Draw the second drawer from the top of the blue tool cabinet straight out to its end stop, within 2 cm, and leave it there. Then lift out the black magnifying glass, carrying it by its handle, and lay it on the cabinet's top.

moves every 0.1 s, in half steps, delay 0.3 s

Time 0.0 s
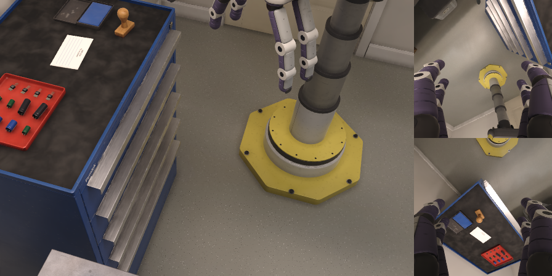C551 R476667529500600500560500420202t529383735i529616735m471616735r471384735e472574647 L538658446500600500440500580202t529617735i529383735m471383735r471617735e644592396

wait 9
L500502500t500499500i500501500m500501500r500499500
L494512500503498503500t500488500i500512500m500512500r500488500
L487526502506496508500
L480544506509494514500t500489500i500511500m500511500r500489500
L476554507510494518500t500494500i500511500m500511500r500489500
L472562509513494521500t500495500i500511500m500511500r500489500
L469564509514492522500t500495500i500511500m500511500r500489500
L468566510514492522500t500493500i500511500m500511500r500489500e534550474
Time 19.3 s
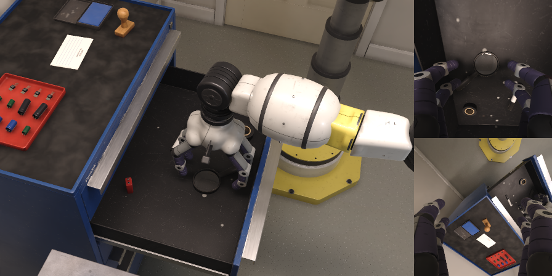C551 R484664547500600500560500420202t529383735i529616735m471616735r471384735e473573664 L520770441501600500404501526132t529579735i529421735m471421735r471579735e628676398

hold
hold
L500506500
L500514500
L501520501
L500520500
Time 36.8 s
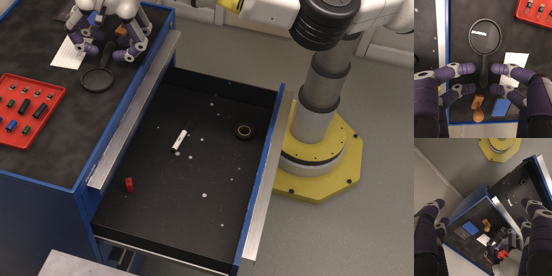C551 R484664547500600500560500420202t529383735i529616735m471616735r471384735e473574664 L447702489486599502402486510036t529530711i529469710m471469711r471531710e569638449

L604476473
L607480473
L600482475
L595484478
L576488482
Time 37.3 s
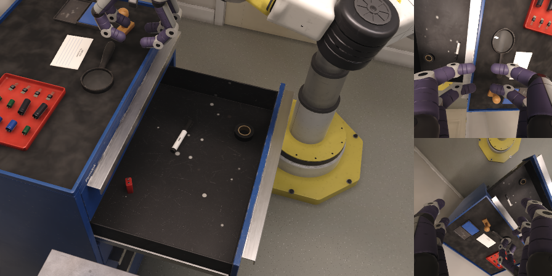C551 R484664547500600499560499420202t529383735i529616735m471616735r471384735e473574665 L468688485483599500402483510036t529530711i529469710m471469711r471531711e582635429

L556492485
L530496493
hold
hold
hold
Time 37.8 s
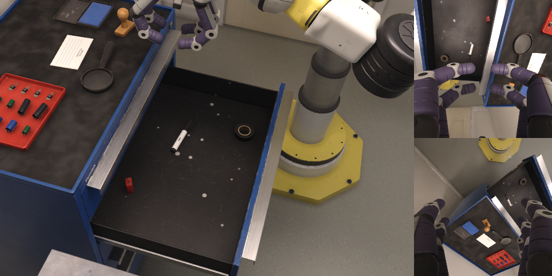C551 R484663547500600500560500420202t529383735i529616735m471616735r471384735e473574665 L490684480483599501402483510036t529530711i529469710m471469711r471531710e596636414

L501500501
hold
L500500500
hold
hold
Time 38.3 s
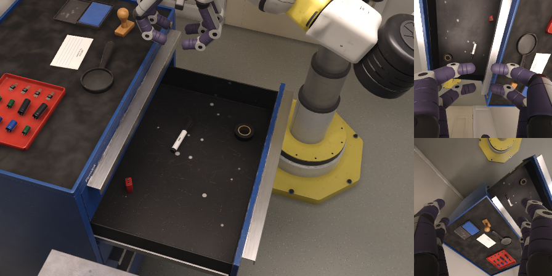C551 R484664547500600500560500420202t529383735i529616735m471616735r471384735e473574664 L492684479486599502402486510036t529530711i529469710m471469711r471531710e596635414

hold
hold
hold
hold
hold
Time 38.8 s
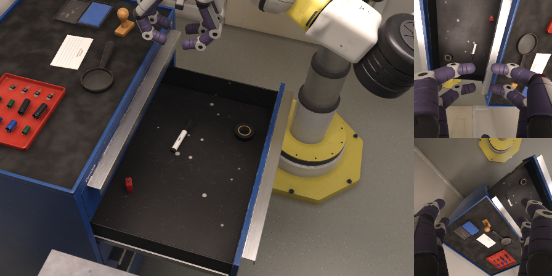C551 R484664547500600500560500420202t529383735i529616735m471616735r471384735e473574664 L492684479486599502401486510036t529530711i529469710m471469711r471531710e596635414

hold
hold
hold
hold
hold
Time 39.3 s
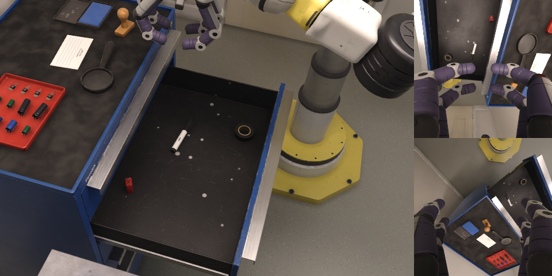C551 R484664547500600500560500420202t529383735i529616735m471616735r471384735e473574664 L492684479486599502401486510036t529530711i529469710m471469711r471531710e596635414

done
